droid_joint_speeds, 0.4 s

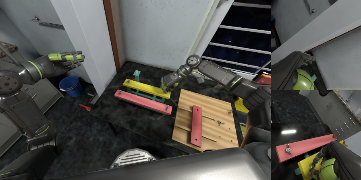R joints 59 57 -67 84 110 -75 -79, 457 -271 145, 1 0 -100, -11 99 0, 7, tips 15 33 125, 15 65 127, 7 43 74, -10 40 66, -22 39 60. L joints 30 18 9 133 50 -92 101, 475 155 433, 36 -93 -11, -84 -37 40, 96, tips 15 12 123, 21 -106 124, 4 -106 125, -13 -107 122, -28 -104 102. Torso joints 450. Base. Head -8 52. Camera 97 -11 662, 61 -9 -79, -14 -99 0

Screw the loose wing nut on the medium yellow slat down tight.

[-0.06, 0.07, 0.01, 0.14, -0.05, 0.21, 0.27, 1.00, 0.002, 0.034, -0.010, 0.007, -0.036, -0.011, 0.000, -0.001, -0.009, 0.000, 0.000, -0.009, 0.002, 0.003, -0.008, 0.00, 0.00, 0.00, 0.00, 0.00, 0.00, 0.00, 0.00, 0.000, 0.000, 0.000, 0.000, 0.000, 0.000, 0.000, 0.000, 0.000, 0.000, 0.000, 0.000, 0.000, 0.000, 0.000, 0.000, 0.000, 0.000, 0.000, 0.00, 0.00]
